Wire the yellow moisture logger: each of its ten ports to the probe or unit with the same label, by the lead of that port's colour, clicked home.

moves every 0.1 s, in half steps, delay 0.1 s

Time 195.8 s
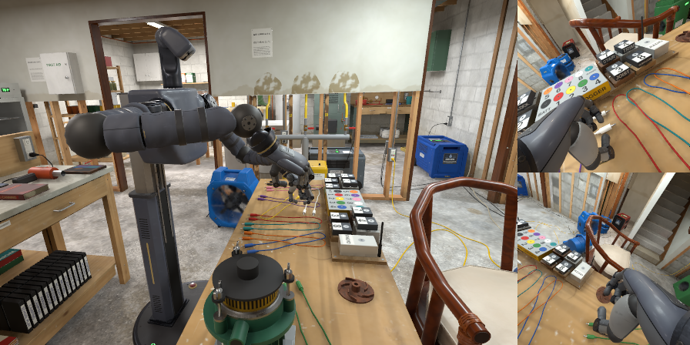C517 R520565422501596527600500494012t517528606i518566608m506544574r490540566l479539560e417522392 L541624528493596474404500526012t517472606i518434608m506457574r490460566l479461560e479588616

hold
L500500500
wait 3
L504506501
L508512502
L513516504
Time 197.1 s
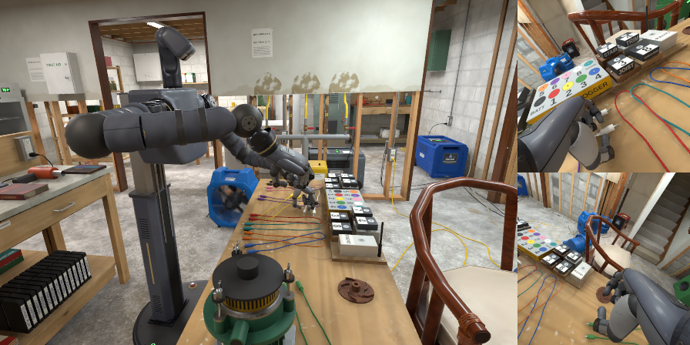C517 R520565422501596527600500494012t517528606i518566608m506544574r490540566l479539560e417522392 L545631529493596474404500526011t517472606i518434608m506457574r490460566l479461560e479589614

L493514502
L489512503
L491510502i499500499
L496508501
L500506500
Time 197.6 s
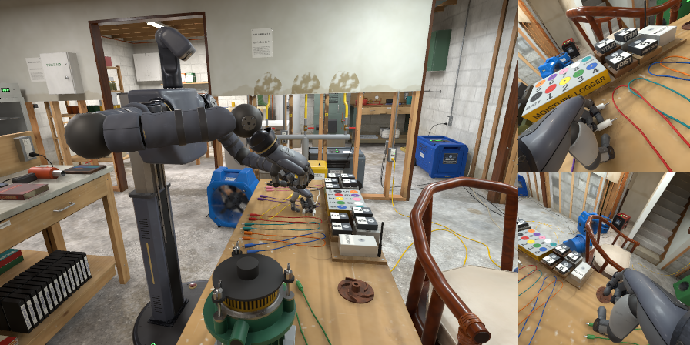C517 R520565422501596527600500494012t517528606i518566608m506544574r490540566l479539560e417522392 L544634529493596474404500526011t517471606i517434608m506457574r490460566l479461560e476590615

hold
hold
hold
Lt500496501i501504501
hold
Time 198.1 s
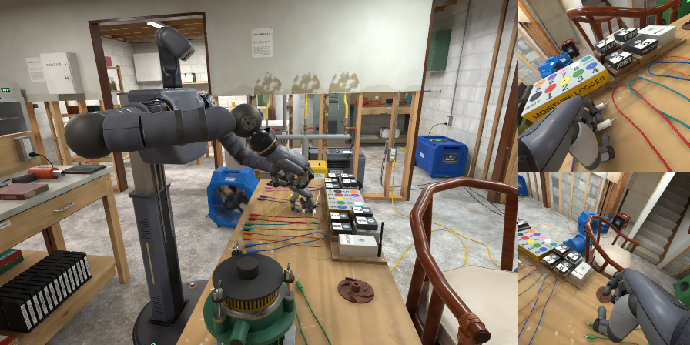C517 R520565422501596527600500494012t517528606i518566608m506544574r490540566l479539560e417522392 L544634529493596474404500526011t518471606i517434607m506457574r490460566l479461560e476590615

Li501505500
Lt500497500i500505500
Li500505500
Li500505500
Lt500498500i501505500
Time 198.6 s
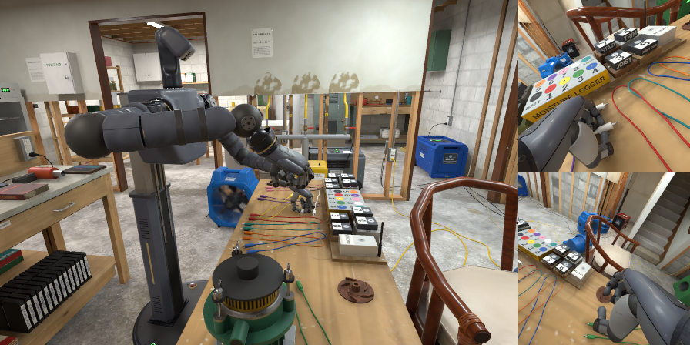C517 R520565422501596527600500494012t517528606i518566608m506544574r490540566l479539560e417522392 L544634529493596473404500526003t518467606i518442608m506457574r490460566l479461560e476590615

Lt500499499i501502499
Lt500493496i501507496m500500497r500500498l500500498
Lt501488493i502511492r500500497l501500497
L498504501t501486493i502513492m500500497
Lt502486494i503513493m500500497r500500497l501499497
